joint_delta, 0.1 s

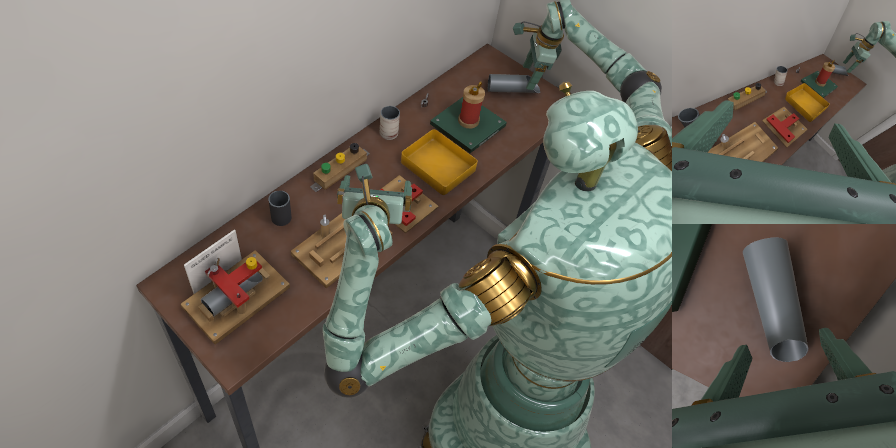R joints 59 60 -35 68 -145 114 -85, 535 -523 62, 13 12 -98, 70 -71 1, 78. L joints 38 55 19 140 -112 101 -22, 390 233 337, 57 -69 -45, -77 -64 1, 110. Torso joints 293. Base. Camera -220 886 1440, 44 -39 -81, -67 -74 -1

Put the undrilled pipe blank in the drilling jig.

R505490468481526457521500 L500500500501500500500500 B500500500
